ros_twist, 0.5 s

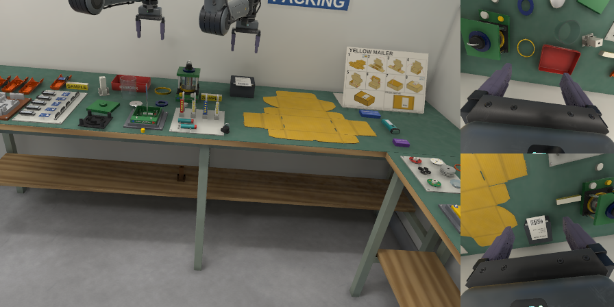R 405 -385 1066, 0 0 -100, 0 100 0, 94. L 462 39 1073, 0 0 -100, 0 100 0, 94. Base. Camera -1240 -282 1501, 86 -5 -51, 0 -100 9

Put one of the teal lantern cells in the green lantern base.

right_twist: {linear: {x: -0.105, y: 0.093, z: -0.046}, angular: {x: -0.29, y: 0.00, z: 0.00}}
right_gripper: {position: 0.054}
left_twist: {linear: {x: -0.147, y: 0.052, z: -0.062}, angular: {x: 0.00, y: 0.00, z: -0.39}}
left_gripper: {position: 0.054}
cmd_vel: {linear: {x: 0.001, y: 0.000}, angular: {z: 0.000}}
